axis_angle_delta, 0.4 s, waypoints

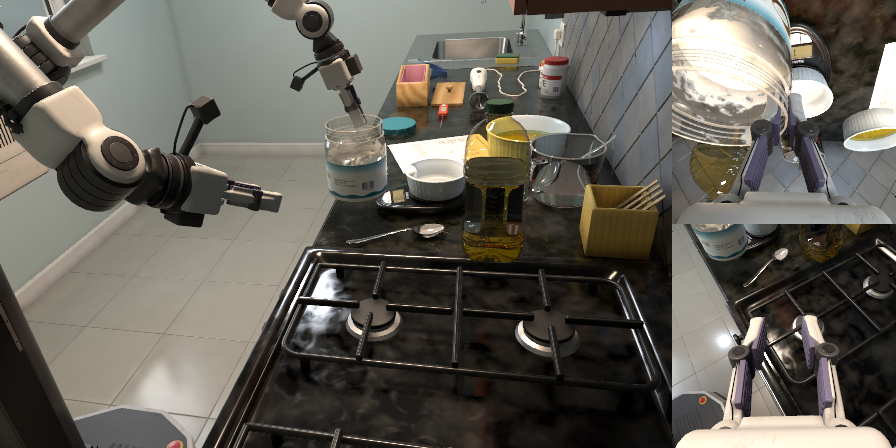R 674 -92 263, 43 75 -51, 86 -50 0, 34. L 718 376 215, 34 -1 -94, 1 100 0, 5. Camera 945 -687 567, -24 84 -48, 97 22 -9

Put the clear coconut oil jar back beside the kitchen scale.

right position: -0.1 0.0 0.0; rotation: -0.85 -0.17 -0.49 0.1
left position: -1.4 15.7 -2.4; rotation: -0.78 -0.14 0.61 0.7; gripper: 0.0
